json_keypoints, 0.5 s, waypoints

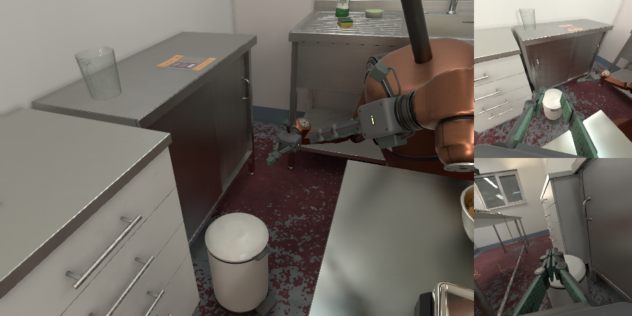R 674 -58 572, 64 76 -8, 76 -64 4, 0. L 634 420 958, 48 -68 -56, -87 -44 -21, 39. Camera 854 1012 1316, -3 -83 -56, -100 8 -6
{"right": {"points": [596.3, -149.7, 581.7, 665.9, -51.9, 571.6, 681.3, -64.8, 572.4]}, "left": {"points": [576.6, 501.0, 1025.3, 608.3, 406.9, 951.9, 659.4, 432.7, 964.3]}}

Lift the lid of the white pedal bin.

{"right": {"points": [571.6, -19.7, 495.6, 658.4, 63.0, 484.1, 671.0, 47.4, 484.7]}, "left": {"points": [630.9, 448.0, 1012.9, 652.0, 367.7, 921.4, 705.7, 383.9, 938.3]}}
